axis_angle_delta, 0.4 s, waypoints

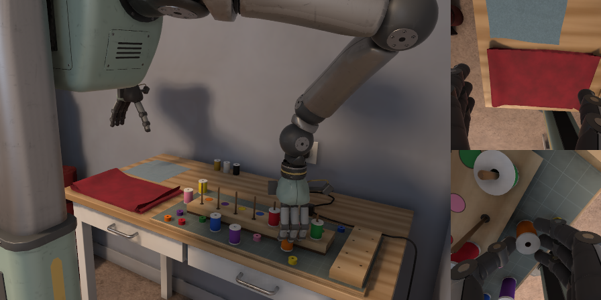R 343 -351 63, 0 0 -100, -81 -59 0, 25, tips 0 -20 144, 23 18 146, 0 23 147, -23 17 146. L 480 318 213, 0 0 -100, 0 -100 0, 126, tips 0 76 145, 23 -74 147, 0 -74 147, -23 -74 147. Base. Camera -423 -632 501, 82 50 -28, 53 -85 3

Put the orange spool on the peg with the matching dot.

right position: 0.2 2.3 6.4; rotation: -0.05 0.08 -1.00 7.1; gripper: 1.0; thumb: 0.0 0.4 -0.1; index: 0.0 0.0 0.0; middle: 0.0 -0.8 -0.2; ring: 0.0 0.0 0.0
left position: 0.0 0.0 0.0
base: 0.0 0.0 0.0
